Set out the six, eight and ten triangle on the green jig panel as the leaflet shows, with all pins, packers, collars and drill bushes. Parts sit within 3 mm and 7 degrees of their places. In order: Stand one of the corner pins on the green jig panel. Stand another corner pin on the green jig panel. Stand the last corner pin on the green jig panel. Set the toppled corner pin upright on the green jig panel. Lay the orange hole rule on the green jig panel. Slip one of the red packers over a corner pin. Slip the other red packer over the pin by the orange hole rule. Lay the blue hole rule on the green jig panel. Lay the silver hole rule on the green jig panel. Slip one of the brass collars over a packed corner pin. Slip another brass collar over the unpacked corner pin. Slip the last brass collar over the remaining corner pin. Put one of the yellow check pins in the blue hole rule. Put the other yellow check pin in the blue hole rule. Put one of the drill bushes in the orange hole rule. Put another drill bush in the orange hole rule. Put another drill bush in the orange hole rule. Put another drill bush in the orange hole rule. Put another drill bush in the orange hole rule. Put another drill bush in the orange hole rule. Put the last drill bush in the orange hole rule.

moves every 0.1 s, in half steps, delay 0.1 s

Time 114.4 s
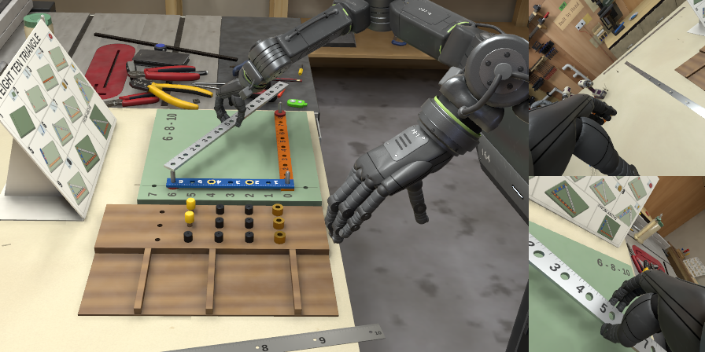C532 R488686593503600508418498558023t513521604i520556605m505557605r492535547l482535543e571624614 L535613401500600500599500517080t513510603i518411604m503410605r489410602l476412586e624593377

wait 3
R503496495
hold
hold
R503498497
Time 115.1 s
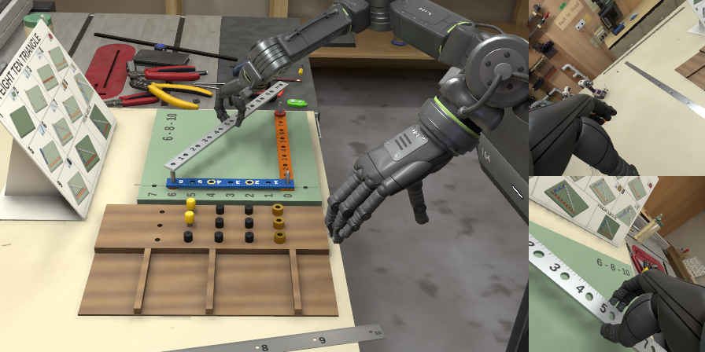C532 R488686593503600508418498558023t513521604i520556605m505557605r492535547l482535543e571624614 L535613401500600500599500517080t513510603i518411604m503410605r489410602l476412586e624593377

R504498499
hold
hold
R502500499501500502500
R502502499
